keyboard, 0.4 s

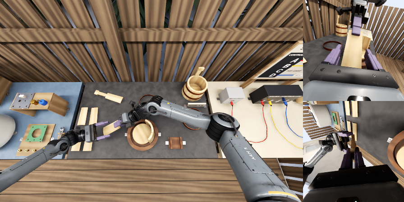R -201 701 157, -78 58 -22, 56 81 16, 13. L -267 735 139, 96 5 27, 27 0 -96, 72. Base. Head 0 66. Camera 1705, 0 91 41, 100 0 0

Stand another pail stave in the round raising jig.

R> d30 r9 s15 i6 q10 l4 x13 L> a34 f4 k2 q4 j1 x5
